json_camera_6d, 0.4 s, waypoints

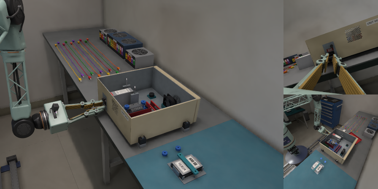R -209 58 1172, 87 -22 45, 42 81 -42, 19. Base. Camera 1512, 5 -85 -52
{"arm": {"position": [-0.209, 0.058, 1.172], "rotation": [0.271, -0.552, -0.789, 0.419, 0.806, -0.419], "gripper": 0.019}, "base": [0.000, 0.000, 0.000]}

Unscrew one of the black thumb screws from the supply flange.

{"arm": {"position": [-0.209, 0.059, 1.172], "rotation": [0.349, -0.371, -0.860, 0.351, 0.903, -0.247], "gripper": 0.009}, "base": [0.000, 0.000, 0.000]}
